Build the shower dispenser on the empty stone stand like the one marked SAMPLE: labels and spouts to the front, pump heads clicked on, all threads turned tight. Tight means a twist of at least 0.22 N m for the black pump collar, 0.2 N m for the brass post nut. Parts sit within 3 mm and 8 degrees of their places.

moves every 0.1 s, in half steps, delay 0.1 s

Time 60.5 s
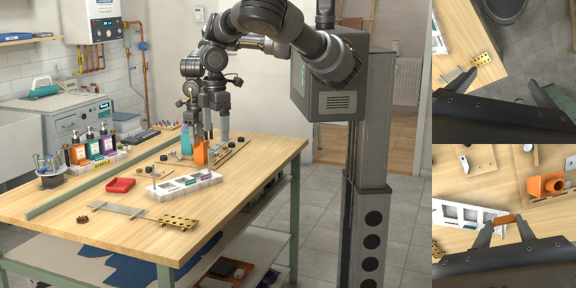C518 R477644701500600501547500588049e500546753 L499599572500600499541500409110e528511521

R457528382498526501500e463530386
R457528383498528501500
R456528384499528503500
R458540385501526502500
R458548390501524502500
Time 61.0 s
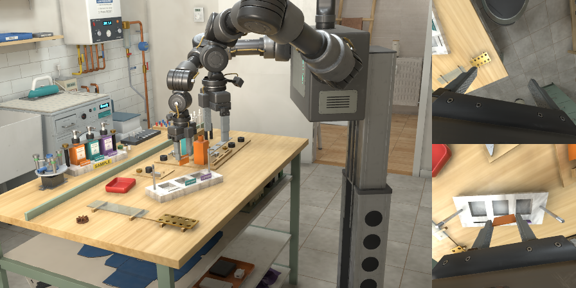C518 R467650674500600500565500576049e490554723 L500599572500600500541500409110e528510521

R463556403501522502500
R471556423499518503500
R481546452499512503500
R488530477
R496514495500502500500
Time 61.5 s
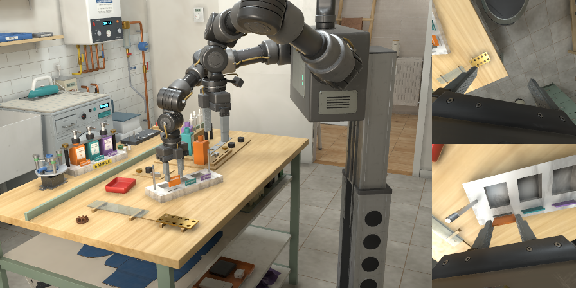C518 R459664652500600500577500564049e492566696 L500599572500600500541500409110e528510521

hold
R499500503
hold
hold
R502502499
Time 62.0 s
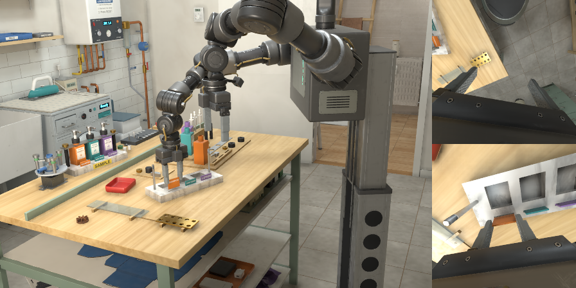C518 R458665651500600500577500563049e492568694 L500599572500600500541500409110e528510521

R502504499
R499506498
R499508498
R500512500
R501512502
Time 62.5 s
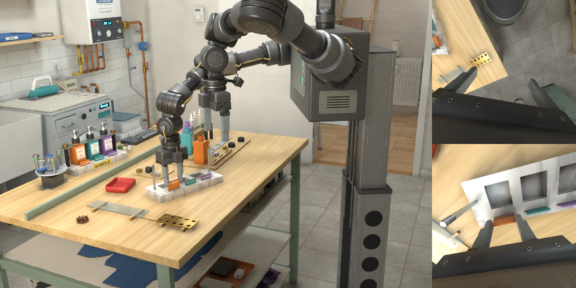C518 R458666651500600500577500563049e493569693 L500599572500600500541500409110e528511521

R501512502
R500510500
R500512500
R500512500
R500512500
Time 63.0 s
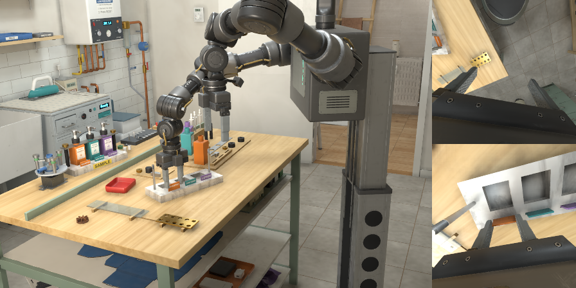C518 R459669651500600500577500563049e493571692 L500599572500600500541500409110e528510521

R500512500
hold
R500504500
R500500500
hold
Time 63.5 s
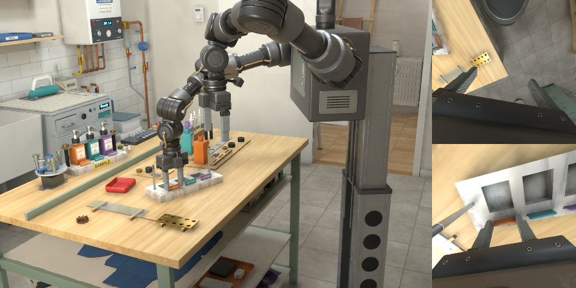C518 R458671651500600500577500563049e494573691 L500599572500600500541500409110e528510521

hold
hold
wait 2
R500500500500500500510
R500500500500500500509
hold
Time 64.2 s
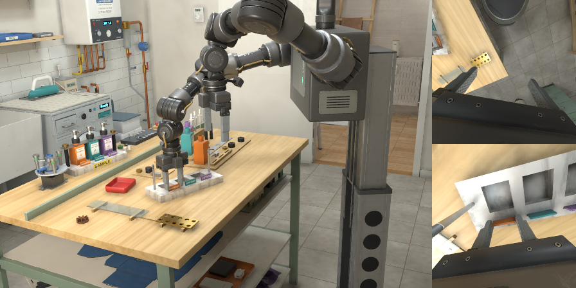C518 R458671651500600500577500563051e494573691 L500599572500600500541500409110e528511521

hold
R501494502
R501484502
R500468506500500500510
R502452516500498500500
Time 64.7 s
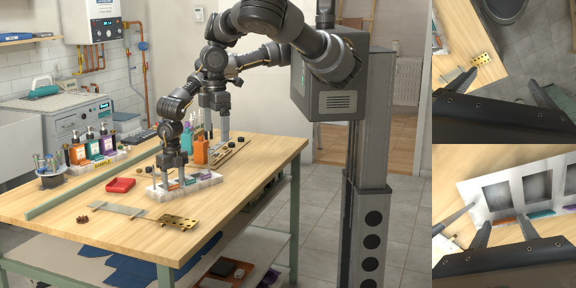C518 R458670651500600500577500563058e493572692 L500599572500600500541500409110e528510521

R501444540500494500500
R504446569500488500500
R505454597500484500500
R507464618500482500500
R508470626499480498500
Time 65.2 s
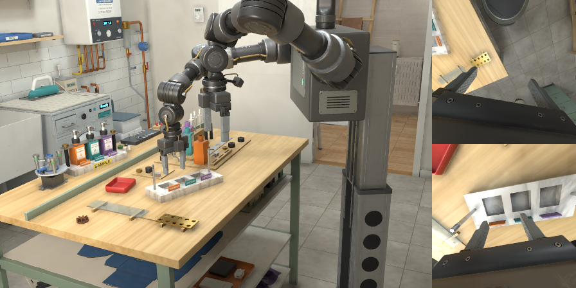C518 R459658663499600501573500569068e490562709 L500599572500600500541500409110e528511521

R507472629499480498500e511464618
R507472629499480498500e520460613
R507472629500480500500
R507472629500480500500
R507472631502480499500
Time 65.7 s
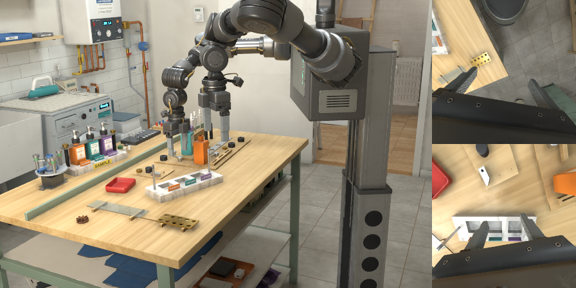C518 R460650695499600500560501580068e494553738 L500599572500600500541500409110e528510521

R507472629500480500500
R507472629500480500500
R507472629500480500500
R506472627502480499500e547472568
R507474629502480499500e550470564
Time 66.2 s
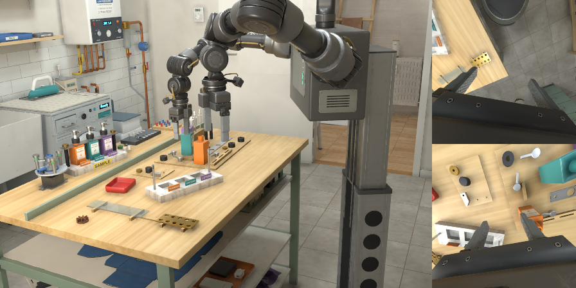C518 R462644727499600500545501589068e505546762 L500599572500600500541500409110e528510521

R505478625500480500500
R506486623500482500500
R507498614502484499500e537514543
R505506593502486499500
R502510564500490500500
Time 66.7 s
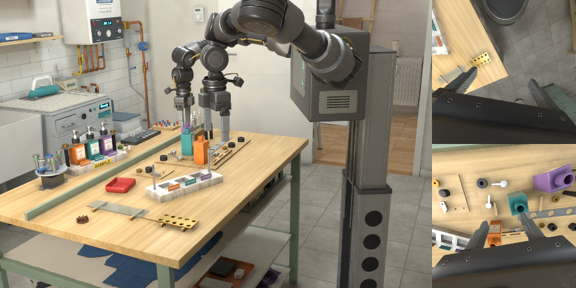C518 R464639758500600500530500595068e516543776 L500599572500600500541500409110e528511521

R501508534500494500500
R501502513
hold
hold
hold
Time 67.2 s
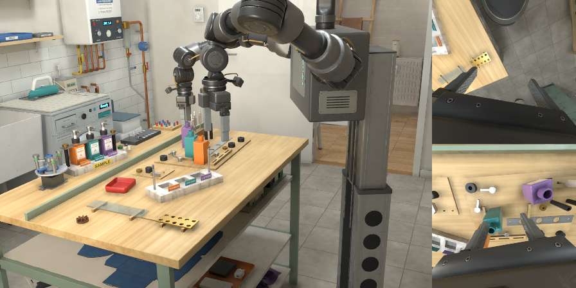C518 R464641767500600500525500597068e519545779 L500599572500600500541500409110e528511521

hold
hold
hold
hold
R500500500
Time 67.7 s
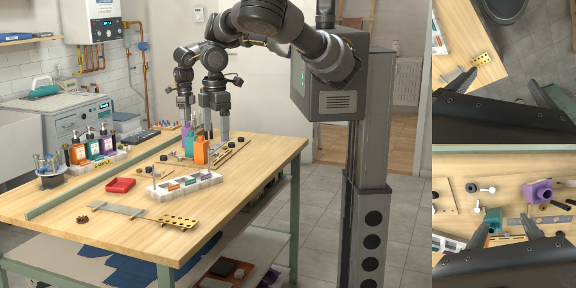C518 R464641767500600500525500597068e518545779 L500599572500600500541500409110e528511521

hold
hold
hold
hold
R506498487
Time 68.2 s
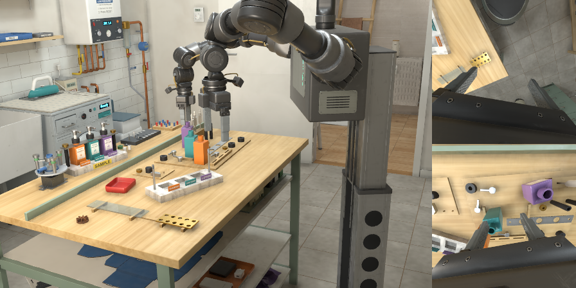C518 R464641767500600500525500597068e518545779 L500599572500600500541500409110e528511521

R514496471500504500500
R522496452500508500500
R527498444500508500500
R525502449500506500500
R517504463500506500500
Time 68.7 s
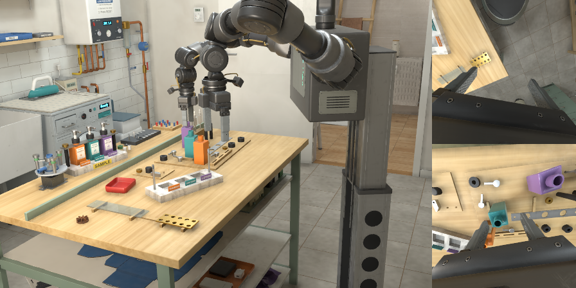C518 R467640761500600500528500596068e519545780 L500599572500600500541500409110e528511521

R510504481
hold
hold
hold
R500500500
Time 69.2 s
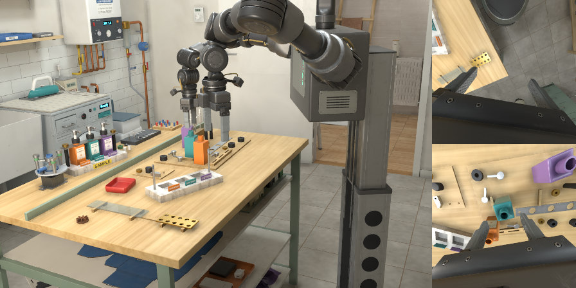C518 R470641754500600500531500595068e519545780 L500599572500600500541500409110e528511521

hold
hold
hold
hold
hold
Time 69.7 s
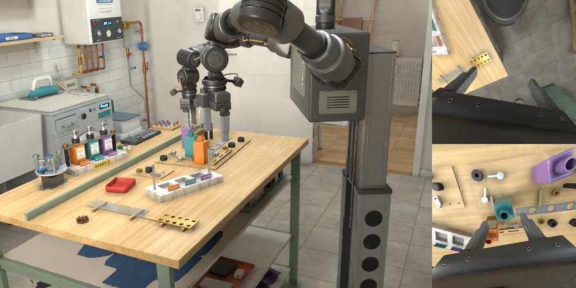C518 R470641754500600500531500595068e519545779 L500599572500600500541500409110e528511521

hold
hold
hold
hold
hold
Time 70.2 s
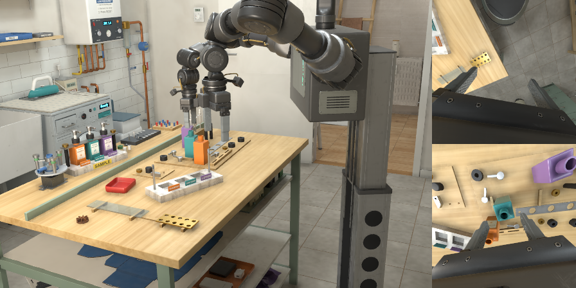C518 R470641754500600500531500595068e519545779 L500599572500600500541500409110e528511521

hold
hold
R500510500
R498522501500498500500
R498544501
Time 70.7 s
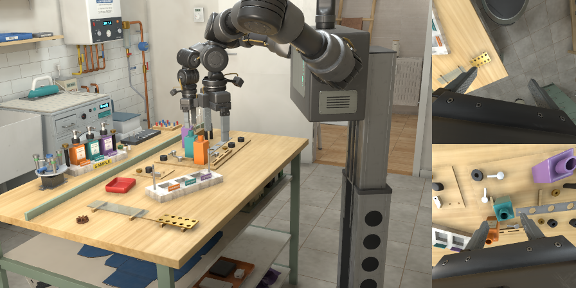C518 R470641754500600500531500595068e519546779 L500599572500600500541500409110e528511521

R498560501500498500500
R500566500500498500500
R500558500
R500540500
R500522500500500500495e491508495
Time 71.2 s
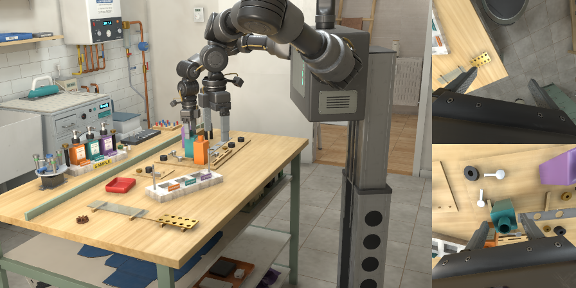C518 R470655754500600500530500595068e516553777 L499599572500600500541500409110e528511521

R500508500
R500502500501500502495
R500500500501500502495
R500500500500500500495
R500500500500500500495
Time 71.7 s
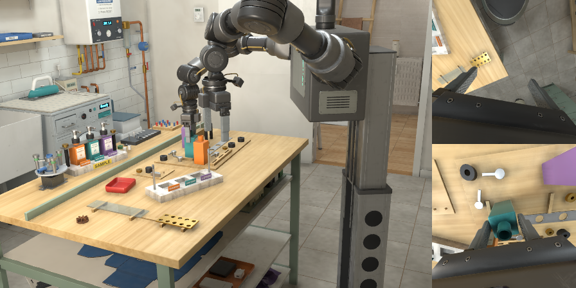C518 R470658754500600500530500595058e516555777 L500599572500600500541500409110e528511521

R500500500500500500495
R500498500500500500495
R500498500500500500495
hold
hold
hold
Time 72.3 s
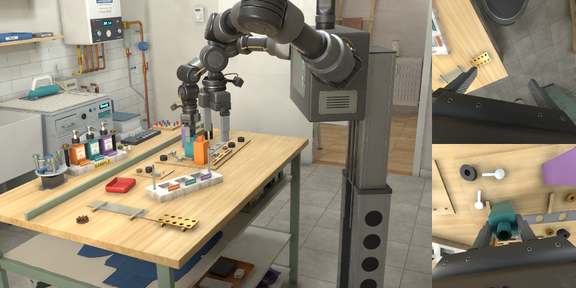C518 R469658755500600500530500595050e516555777 L500599572500600500541500409110e528511521

R500490500
R502476499
R502456499
R502442499
R500436496
R499436487499502498500
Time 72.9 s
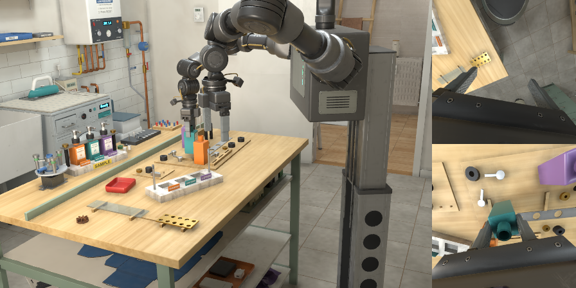C518 R470652754499600500530500596050e517550778 L499599572500600500541500409110e528511521

R499422466499508498500
R497408439500512500500e491446482
R496398409500518500500e476438462
R493404386502522499500e464430441
R495438375501526497500e454446428
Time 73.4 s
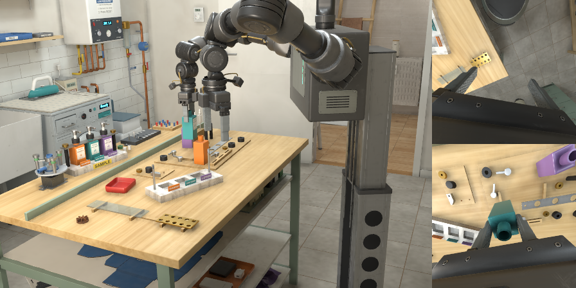C518 R469630744499600500537501593050e516539776 L500599572500600499541500409110e528510521

R493478371499526498500e447476422
R494520373499526498500e445506421
R492542374498526501500
R493558376500526500500
R492560374498526501500
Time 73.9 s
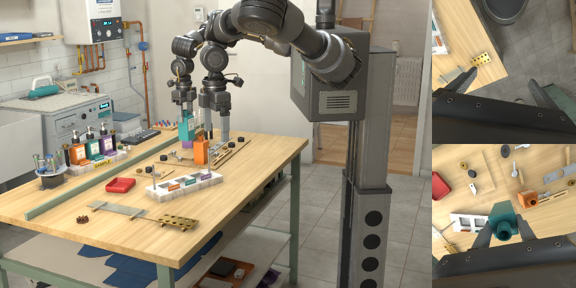C518 R467626712500600501557499582050e503534756 L500599572500600500541500409110e528511521

R493568371500526500500
R495574375500524500500
R496576387500522500500
R495568407499518503500
R496550437499514503500e488536438
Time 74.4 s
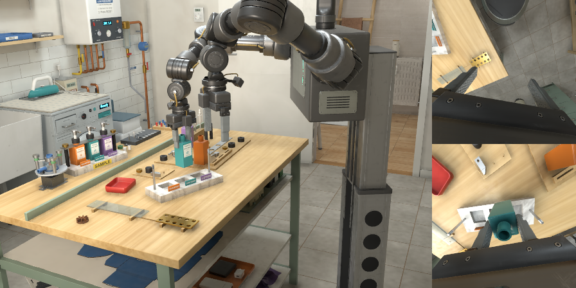C518 R466644681501600501573499569050e492549730 L500599572500600500541500409110e528511521

R499532466
R499514487498504501500
R501504497
R500498500500500500500
hold
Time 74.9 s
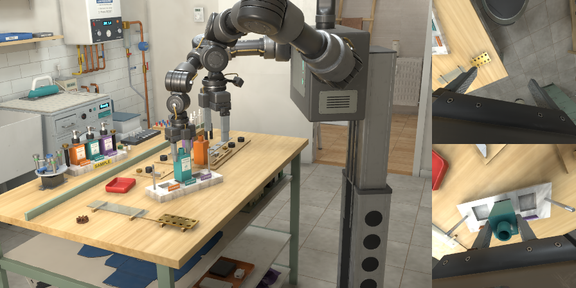C518 R465651672500600500578500563050e490555721 L500599572500600500541500409110e528510521

hold
R500500500
R501502502
R501506502
R501510502
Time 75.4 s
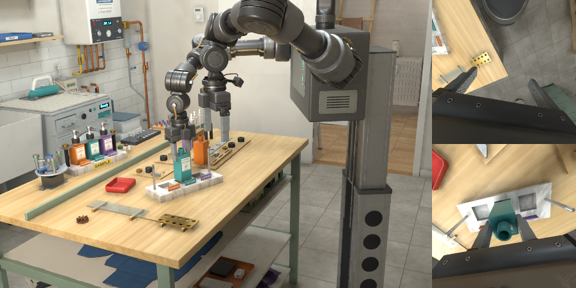C518 R465651672500600500577500563050e490555720 L500599572500600500541500409110e528510521

R500512500
R500512500
R500512500
R500510500
R500510500
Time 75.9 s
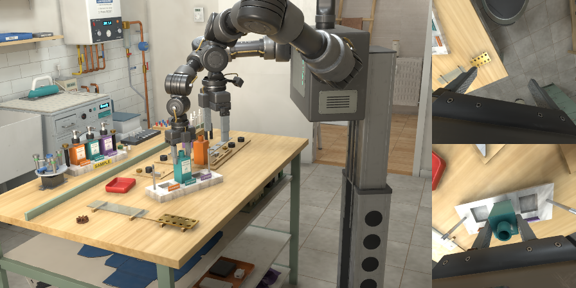C518 R465654672500600500577500563050e490557720 L500599572500600500541500409110e528510521

R500512500
R501512502
R501512502
R500508500
hold
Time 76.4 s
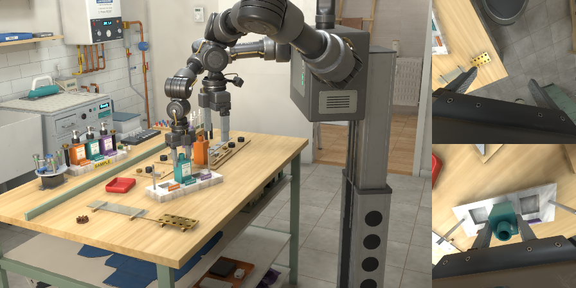C518 R465657673500600500577500563050e490559720 L500599572500600500541500409110e528510521

hold
R500502500
hold
hold
hold
hold
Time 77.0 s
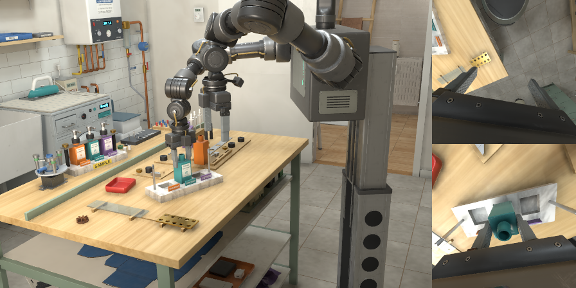C518 R465658673500600500577500563050e490559720 L500599572500600500541500409110e528510521

hold
hold
R500502500500500500510
R500502500500500500508
hold
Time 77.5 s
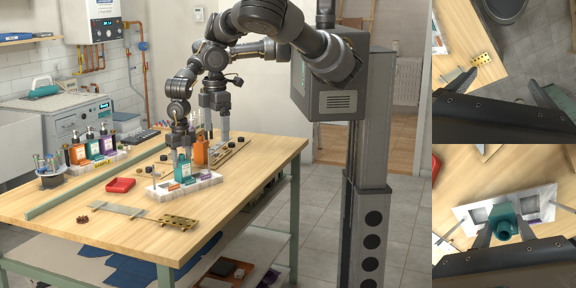C518 R465658673500600500577500563050e490559720 L500599572500600500541500409110e528510521

hold
hold
R500494500
R500484500
R501468502
R501450504500502500510
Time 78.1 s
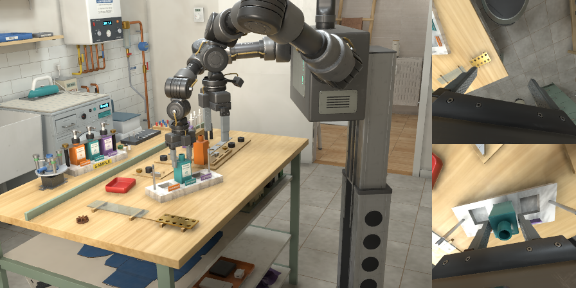C518 R465657672500600500577500563058e490558720 L500599572500600500541500409110e528510521

R504436516500510500500
R510430535500520500500
R516438562500534500500e513452570
R522456588500546500500e520452582
R527476605499558498500e528464597
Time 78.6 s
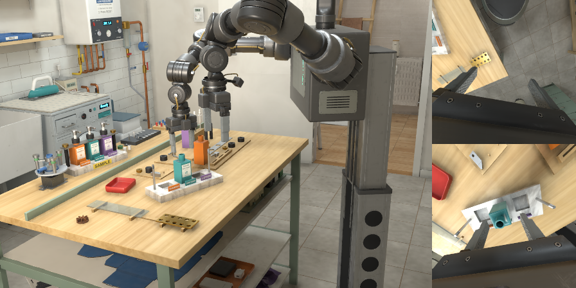C518 R467642679499600500585500553068e492549729 L500599572500600500541500409110e528511521

R531492615499562498500
R532502617499564498500
R529504615500564500500
R532504617500564500500
R531504615500564500500
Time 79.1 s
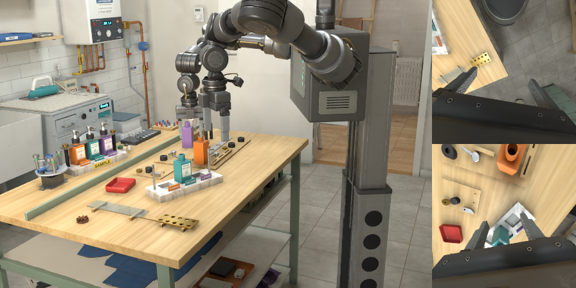C518 R474639707500600500600500503068e501546755 L500599572500600500541500409110e528511521

R530504607499560498500e560504586
R525504595501552497500e554502571
R518502572502540499500e542502552
R512502545502526499500e525502531
R507502523500514500500
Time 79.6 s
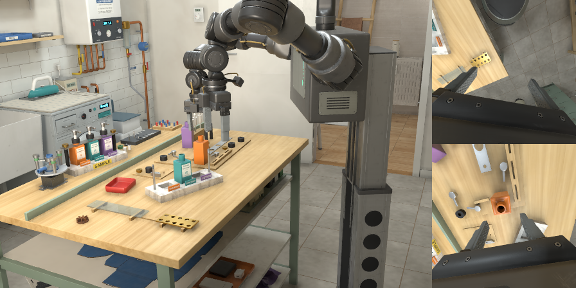C518 R480640730500600500591500459068e515547775 L500599572500600500541500409110e528511521

R501502508
hold
R500500500
hold
R502502499 Le506506500
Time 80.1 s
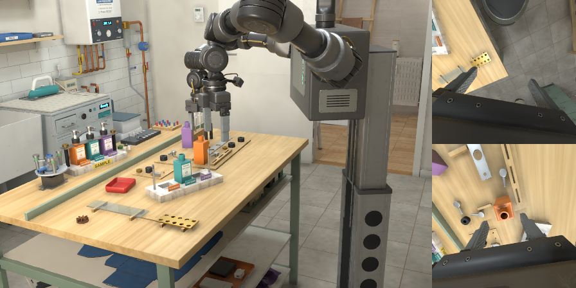C518 R481641734500600500587500451068e517548777 L500599572500600500541500409110e528510521

R500510500
R500522500502498499500
R500542500500496500500
R502562499500494500500
R500566500
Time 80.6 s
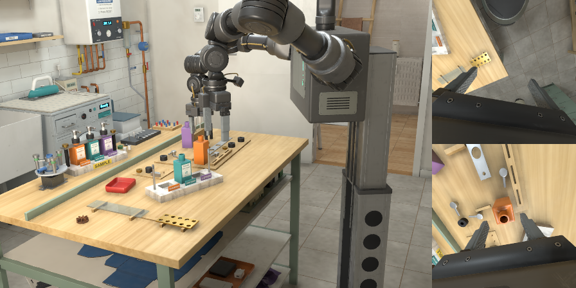C518 R481647734500600500588500453068e516551777 L500599572500600500541500409110e529511521

R500558500
R500540500
R500522500501500502495
hold
hold
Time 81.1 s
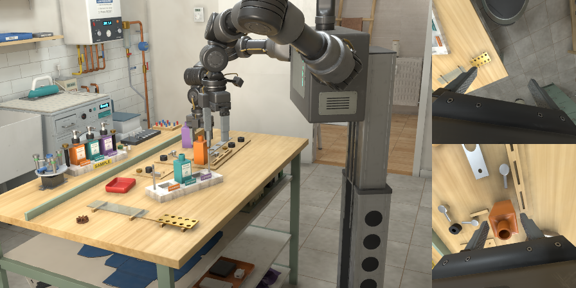C518 R481658734500600500589500454064e515559775 L500599572500600500541500409110e528511521

R500500500500500500495
R500500500
R500500500500500500495
hold
R500498500500500500495
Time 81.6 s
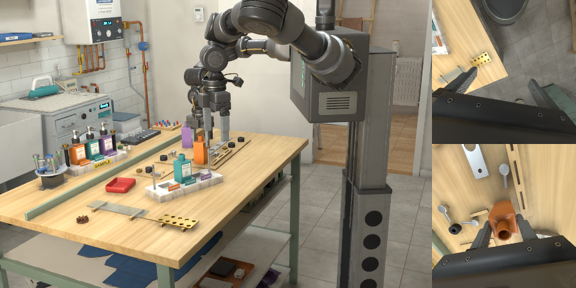C518 R481658734500600500589500454053e515559775 L500599572500600500541500409110e528511521

hold
R500500500500500500495
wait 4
R502488499
R502474499
R499450496500498500500
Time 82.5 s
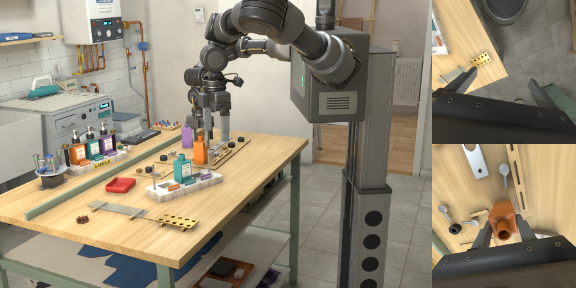C518 R481658734500600500589500454050e515559776 L500599572500600500541500409110e528511521

R496434491499490498500e499458498
R488420470500468500500e486444482
R479418448500444500500
R467422418500418500500e454436434
R458428401500396500500e447424411
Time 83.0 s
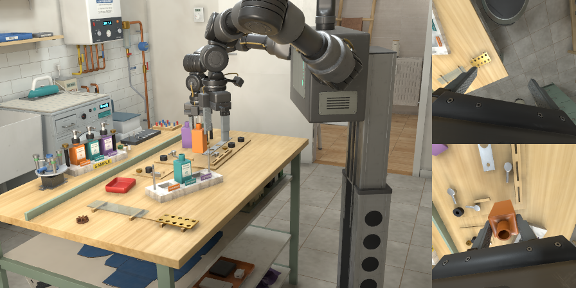C518 R479641729499600500596501472050e513548773 L500599572500600499541500409110e528511521

R453438389500384500500e446428397
R455444389500384500500
R455446387500382500500
R455450389500380500500
R453456389500380500500
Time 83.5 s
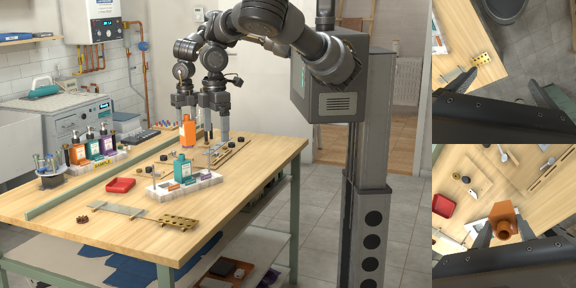C518 R468626703500600500578500562050e501533749 L499599572500600500541500409110e529511521

R455466389498382501500
R454484385498380501500
R456512391499382503500
R457566399501388502500
R462610412501404502500
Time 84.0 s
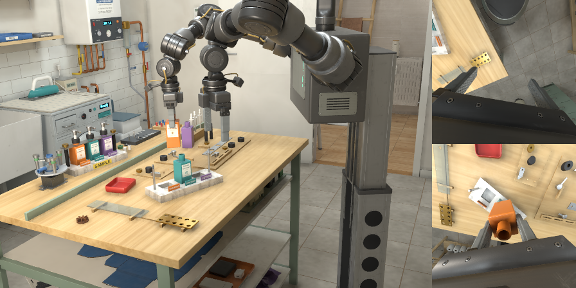C518 R457620675501600500487500599050e494527719 L500599572500600499541500409110e529511521

R472624436498428501500
R482606462498456501500e490584448
R492568486499478503500e494562479
R499536498e496538500
R501522504
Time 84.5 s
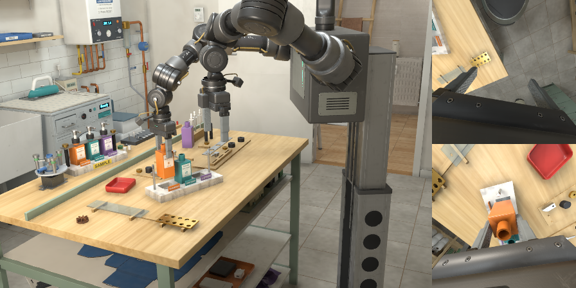C518 R451644660500600500437500577050e491545699 L499599572500600500541500409110e529511521

R503528503
R501530502
R498524501
R498512501
hold
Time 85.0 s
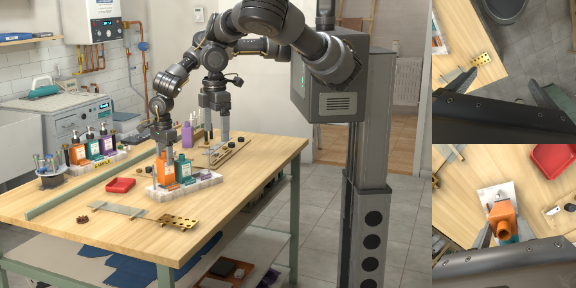C518 R451650660500600500437500577050e491551699 L499599572500600500541500409110e529511521

R503500501
hold
hold
R500502500
R500504500
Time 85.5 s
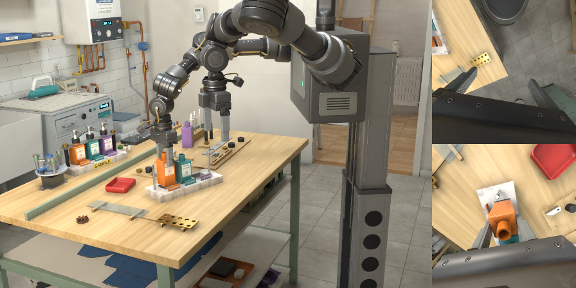C518 R451651660499600500437500577050e491551699 L500599572500600500541500409110e529511521

R502508499
R502510499
R501510502
R501510502
R500512500
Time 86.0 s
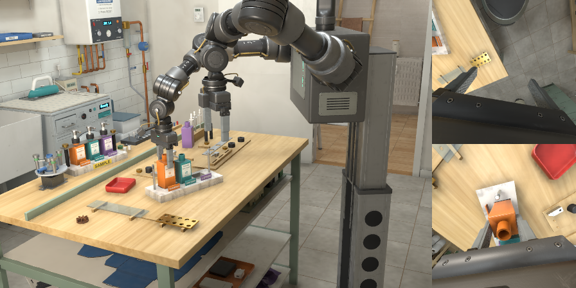C518 R451653660500600500437500577050e491553698 L500599572500600500541500409110e529511521

R500512500
R500512500
R500510500
R500512500e497518499
R500510500e499520503
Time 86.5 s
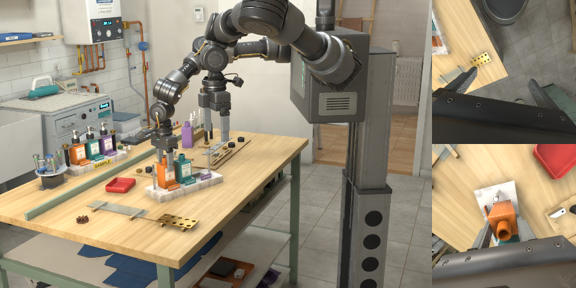C518 R451656660500600500437500577050e491555698 L500599572500600500541500409110e529511521

R501510502
hold
R500500500
hold
hold
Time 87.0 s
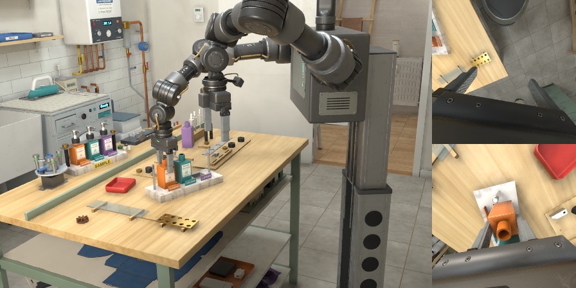C518 R451657660500600500437500577050e491558698 L500599572500600500541500409110e528511521

hold
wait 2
R501500502500500500510
R501500502500500500508
hold
hold
